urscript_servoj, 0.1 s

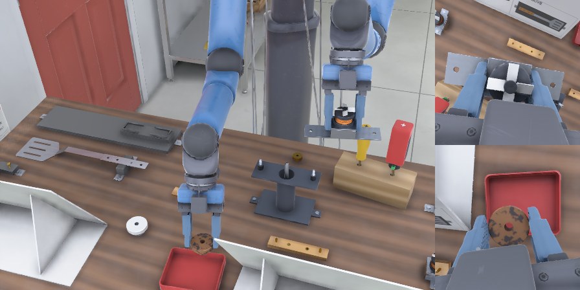R joints 18 29 71 2 -73 -5, 677 -403 101, 43 -10 -90, -24 -97 0, 51. L joints -32 39 95 -8 -108 12, 610 -84 318, 43 -12 -90, -28 -96 0, 50. Torso joints 803. Base. Camera 1454 -437 1009, -77 8 -64, 15 99 -5
servoj([0.3168, 0.5000, 1.2346, 0.0389, -1.2749, -0.0802]) # right
rq_move(118) # right
servoj([-0.5612, 0.6731, 1.6566, -0.1319, -1.8803, 0.2064]) # left
rq_move(120) # left
set_torso([0.803])
set_base([0.000, 0.000, 0.0000])

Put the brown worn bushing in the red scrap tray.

servoj([0.3322, 0.5643, 1.0977, 0.0173, -1.2127, -0.0539]) # right
rq_move(136) # right
servoj([-0.5617, 0.6719, 1.6655, -0.1327, -1.8856, 0.2057]) # left
rq_move(174) # left
set_base([0.000, 0.000, -0.0001])
